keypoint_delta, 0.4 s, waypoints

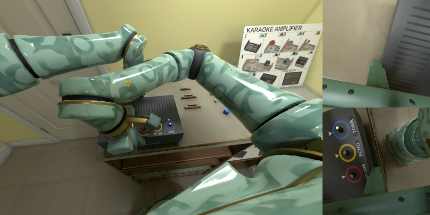R -62 333 139, 26 96 7, 10 5 -99, 0. L -84 325 332, -1 99 11, 12 11 -99, 0. Base. Head -27 50. Camera 1262, 0 77 64, 100 0 0

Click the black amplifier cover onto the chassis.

R499508505500499504499500504 L503508493500501495500502495 B500500500
